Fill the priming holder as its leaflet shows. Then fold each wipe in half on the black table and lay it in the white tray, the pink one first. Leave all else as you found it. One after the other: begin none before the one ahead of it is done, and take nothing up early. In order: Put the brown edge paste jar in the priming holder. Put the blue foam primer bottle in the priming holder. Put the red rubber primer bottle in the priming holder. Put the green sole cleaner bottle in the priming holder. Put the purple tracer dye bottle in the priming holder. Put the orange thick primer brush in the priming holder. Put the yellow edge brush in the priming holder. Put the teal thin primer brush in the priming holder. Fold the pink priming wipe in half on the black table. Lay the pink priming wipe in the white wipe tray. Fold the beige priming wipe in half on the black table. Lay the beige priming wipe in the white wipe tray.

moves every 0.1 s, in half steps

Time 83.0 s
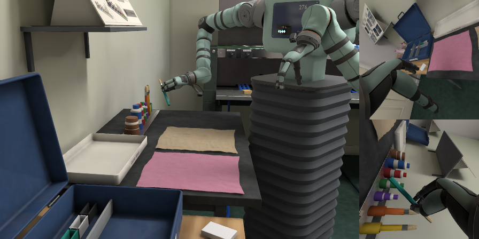C515 R485569635413548511467459415006t513529604i517548605m503548605e538496693 L581538488500600500577500564081t513510603i518411604m503410605e650546496

R495486531518476522500
R493488532518476522500t499509497
R492488533518476522500
R492490533517476521500
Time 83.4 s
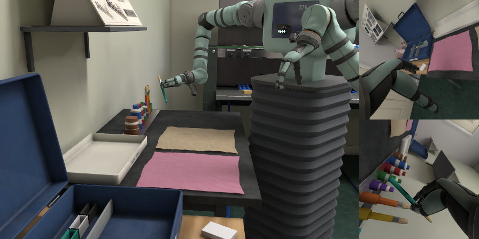C515 R483566642405532499491468406006t512529604i517548605m503548605e538492694 L581538488500600500577500564081t513510603i518411604m503410605e650546496

R488490535515476522500
R484492535516476523500
R481494534518478522500
R476496534518478522500
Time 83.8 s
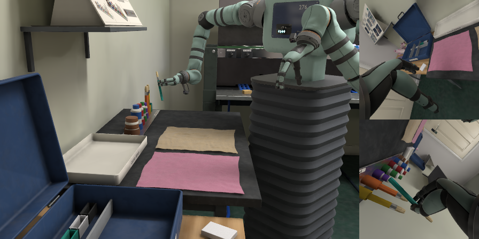C515 R480565648403518485511479403006t512529604i517548605m503548605e537491694 L581538488500600500577500564081t513510603i518411604m503410605e650546496

R472500534518476522500
R465506533518478522500
R461510530515480522500
R466510521512482516500
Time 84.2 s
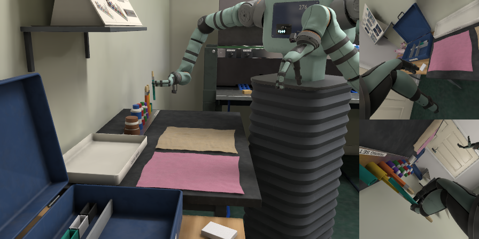C515 R472566656406503467533497406006t512529604i517548605m503548605e537498692 L581538488500600500577500564081t513510603i518411604m503410605e650546496

R474510511509488509500
R487506504504496505500
hold
hold
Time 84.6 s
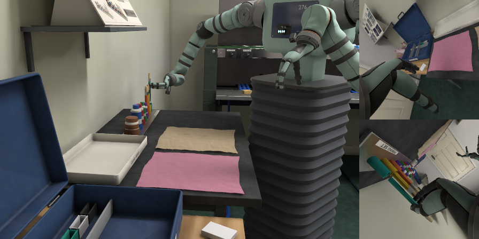C515 R468568658408500462538502408006t512529604i517548605m503548605e536502690 L580538488500600500577500564081t513510603i518411604m503410605e650546496

hold
hold
R502504499502500499500
R503512496
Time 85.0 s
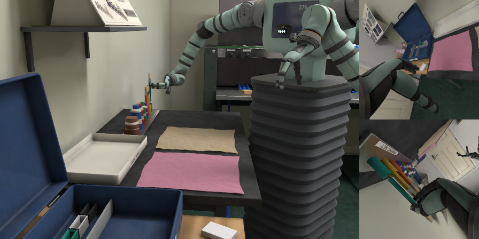C515 R468569658407500462538503407006t512529604i517548605m503548605e536503690 L581538488500600500577500564081t513510603i518411604m503410605e650546496

R503518496503500501500
R502524499
R502530499
R502534499
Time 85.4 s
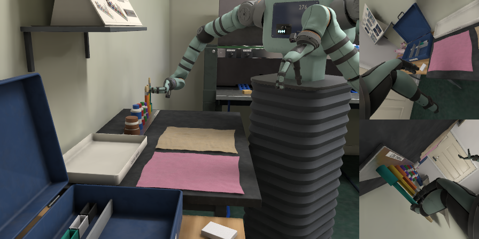C515 R468575657408500462538504408006t512529604i517548605m503548605e536509688 L581538488500600500577500564081t513510603i518411604m503410605e650546496

R503530501
R502522499
R502512499
hold
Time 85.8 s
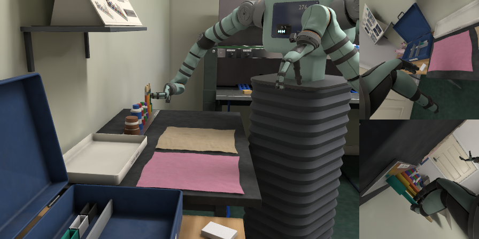C515 R468581657408501462538504408006t512529604i517548605m503548605e537516685 L580538488500600500577500564081t513510603i518411604m503410605e650546496

hold
hold
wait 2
R504494498
hold
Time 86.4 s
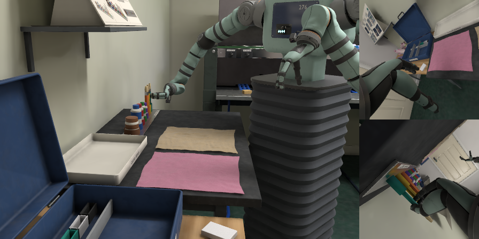C515 R468581657407501462538504408006t512529604i517548605m503548605e537515685 L580538488500600500577500564081t513510603i518411604m503410605e650546496

hold
hold
Rt500504499i500498500m500498500
Rt499500500i500499500m500499500
Rt500499500i500501500m500501500
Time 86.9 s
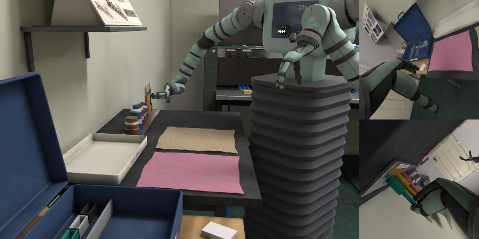C515 R468581657407501462538504408007t512528604i517549606m503548606e537515686 L581538488500600500577500564081t513510603i518411604m503410605e650546496

Rt500498500i500502500m500502500
Rt500498500i500503500m500503500
Rt500498500i500503500m500503500
Rt500498500i500504500m500505500
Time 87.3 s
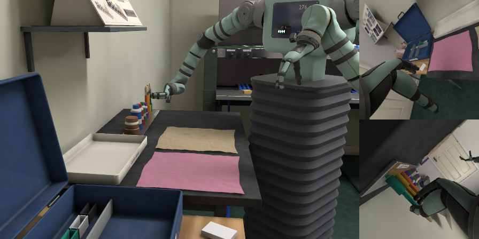C515 R468581657407501462538504408012t512526604i517551605m503551605e537515686 L581538488500600500577500564081t513510603i518411604m503410605e650546496

Rt501498500
Rm501503500
Ri501501500
hold
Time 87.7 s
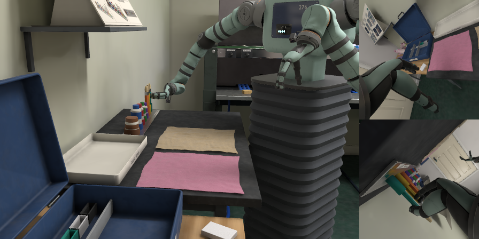C515 R468581657407501462538504408017t513524604i517554605m503555606e537515686 L581538488500600500577500564081t513510603i518411604m503410605e650546496

hold
Ri500501500
hold
hold
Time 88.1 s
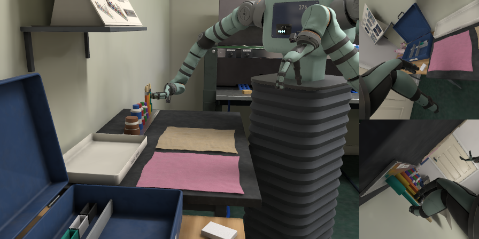C515 R468581657407501462538504408018t513524604i518555605m504555606e537515686 L581538488500600500577500564081t513510603i518411604m503410605e650546496

hold
R521482506494504501500t500499500i500501500m500501500 L485512505t500499500i500501500m500501500
R540464514487508500500t500493500i500506500m500506500 L466530512502502499500t500494501i500506501m500507500
R558450518479514502500t500487500i500512500m500512500e523454538 L457550521505506496500t500489501i500511501m500512500
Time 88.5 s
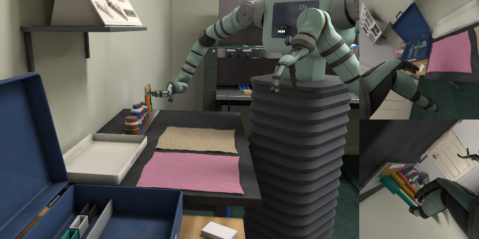C515 R472577659406499465535499406021t513522604i518557605m504557606e539511689 L576542490501600501577499563081t513508604i518414605m503413605e648547498

R567444514472518502500t500488500i500512500m500512500 L455568531508510494500t500485501i500514501m500512500
R559458480471520501500t500492500 L466580544509516496500t500487500i500512500m500512500
R548478443470522499500 L485584552506518499500t500498500i500499500m500501500
R537492426470522499500 L510578557502520504500t500492500i500505500m500504500
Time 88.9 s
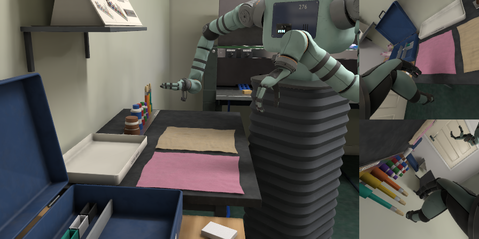C515 R484569655402494482519479404045t513511604i518568605m504568606e544505695 L569559499505600506583493555055t513494605i518427606m504426605e650550502

R530498425473522495500 L535572563498522505500t500497500i500502500
R527500429474524493500 L554560565496520506500t500496500m500505500
R527502433475524490500 L568550562496518506500t500500499i500499500m500501500
R526502436476524487500 L577540558495514504500t500488499i500507500m500504500
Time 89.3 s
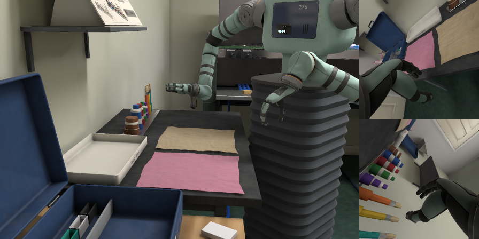C515 R490570640400498502499459409045t513510604i518569605m504569606e548514694 L579573513502600502591498541049t513491605i518429606m504429605e669552507

R527502438479524484500e513542485 L579530552495510504500t500499500i500501500m500502500
R528502439481522480500 L565520537t500495500i500503500m500503500
R526502440482522478500 L545512523t500505501i500499500m500501500e546486508
R525500443482520478500 L522506509t500504500
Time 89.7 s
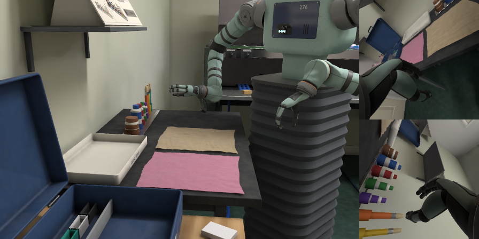C515 R497571628403514520476447418045t513510604i518569605m504569606e552524690 L594578522499600499593501537042t513486605i518432606m504432605e686549511

R525500443483518475500
R526502445486518471500 L499498498
R528500448486516471500
R532498451487512469500e513532476
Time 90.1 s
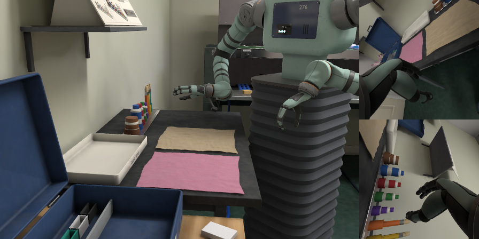C515 R503573616412537530454446430045t513510604i518569605m504569606e557533685 L594579522500600500593500537046t513490604i518431606m504432605e686548511

R532498451488510466500e510530475
R532500451490508465500e514532473
R531500454490506467500
R533500453492502466500
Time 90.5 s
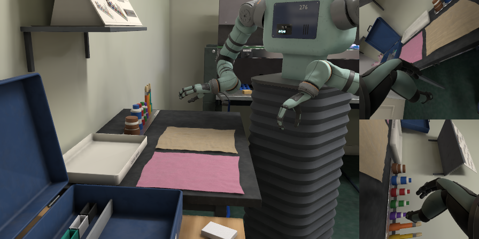C515 R511574605427561531436455438045t513510604i518569605m504569606e560541679 L594579522500600500593500537046t513490604i518431606m504432605e686549511

R535500454491500464500
R536498456491498464500e511522472
R536498456491494464500e505518473
R538500455491490464500e506518475
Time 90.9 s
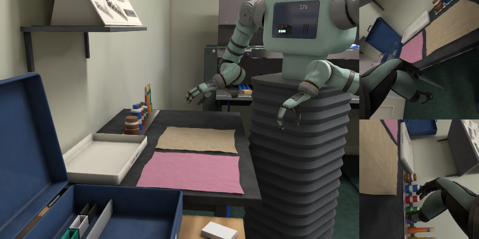C515 R519575595446580526427470439045t513510604i518569605m504569606e563546672 L594579522500600500593500537046t513490604i518431606m504432605e686548511

R541500456492488466500e507518474
R543500457492488466500e506518472
R545500456492486466500e505516473
R549500454491482469500e503514474
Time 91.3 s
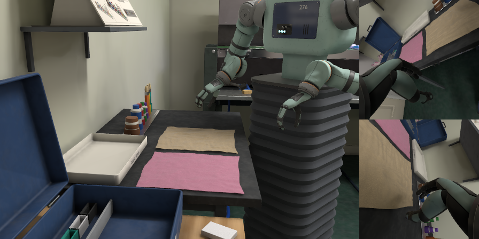C515 R530576584467593516427486433045t513510604i518569605m504569606e565550666 L594579522500600500593500537046t513490604i518431606m504432605e686548511

R553502454490480470500e502510477
R559502453490480470500e499510476
R565500450490478471500e500510473
R571502450491478473500e502512472
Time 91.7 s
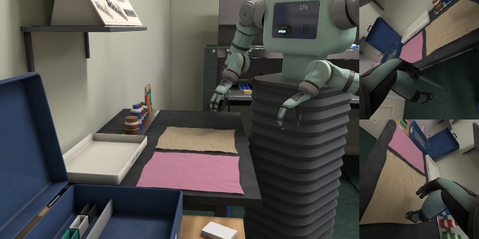C515 R544577573487599506437496423045t513510604i518569605m504569606e565553661 L594579522500600500593500537046t513490604i518431606m504432605e686548511

R574504450491478478500
R561504461492484484500
R543504474496492491500
R523502489498496496500
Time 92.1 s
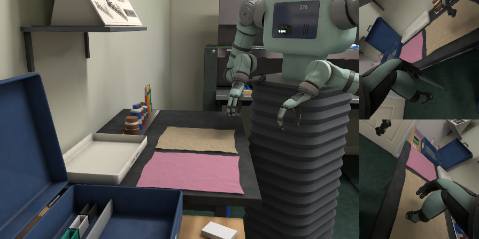C515 R557578564499600500446500416045t513510604i518569605m504569606e567555655 L594579522500600500593500537046t513490604i518431606m504432605e686548511

R508498498499498498500
hold
hold
hold
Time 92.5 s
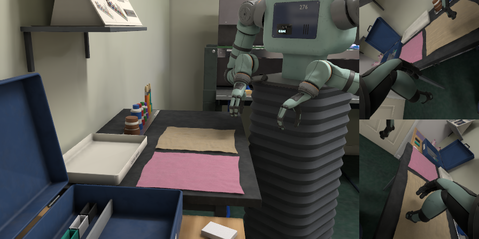C515 R559578564500600500447500415045t513510604i518569605m504569606e568555655 L594579522500600500593500537046t513490604i518431606m504432605e686548511

hold
R498500501
R496500500 L500496500
hold
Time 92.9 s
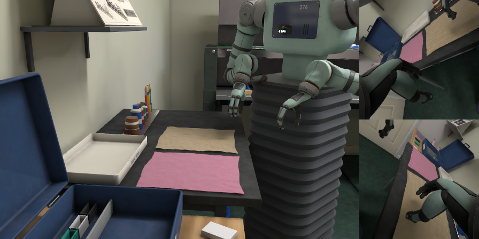C515 R558579564500600500447500415045t513510604i518569605m504569606e567555655 L594578522500600500593500537046t513490604i518431606m504432605e686548511

hold
hold
B501502498
B503507492
B507515483
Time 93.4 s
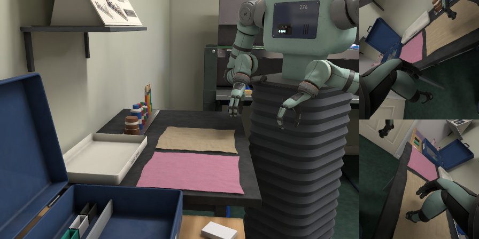C515 R558579564500600500446500416045t513510604i518569605m504569606e568555654 L594578522500600499593500536046t513490604i518431606m504432605e686548509

R502498495 B511524474
B514531466
B517537459
B521544452
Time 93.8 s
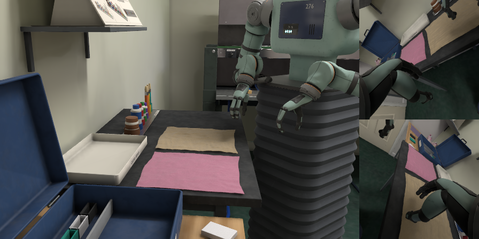C515 R560579556500600500438500422045t513510604i518569605m504569606e579555645 L591578511500600500596500527046t513490604i518431606m504432605e681548489

B524549445
B526553440
B527556437
B529559434
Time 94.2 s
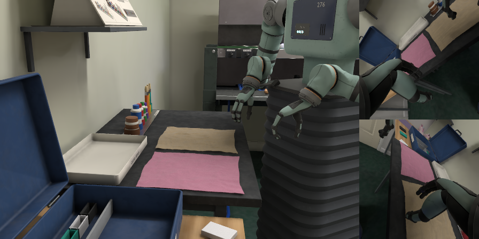C515 R560579545500600500426500432045t513510604i518569605m504569606e595555627 L584578495500600500599500511046t513490604i518431606m504432605e667548455

B530561432
B530561432
B530560432
B530559434
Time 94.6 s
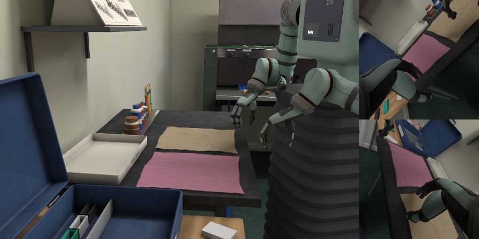C515 R558578526500600500412500452045t513510604i518569605m504569606e609555602 L569578472499600500599501488046t513490604i518431606m504432605e644548418

B528556437
B526552441
B524548446
B521543452
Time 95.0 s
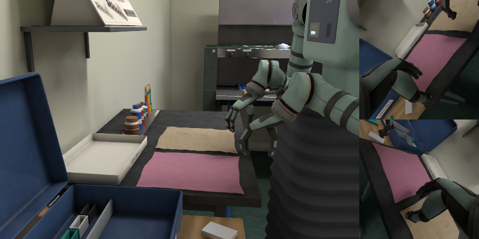C515 R552579513500600500405500469045t513510604i518569605m504569606e617555578 L553578458500600500595500469046t513490604i518431606m504432605e617549391

B517537459
B514530466
B510523475
B506515484
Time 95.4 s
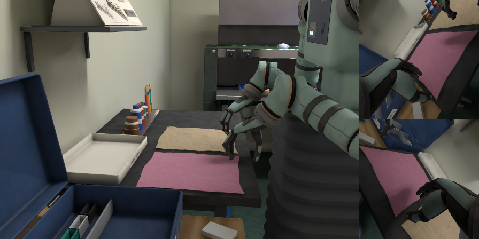C515 R547579506500600500402500479045t513510604i518569605m504569606e620555564 L543579451500600500591500459046t513490604i518431606m504432605e599549378

B503507492
hold
hold
hold
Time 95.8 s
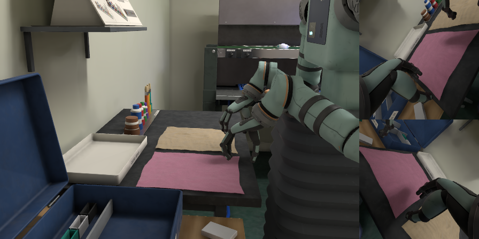C515 R547579506500600500402500481045t513510604i518569605m504569606e620555562 L542578451500600500591500458046t513490604i518431606m504432605e597549377

hold
hold
hold
hold
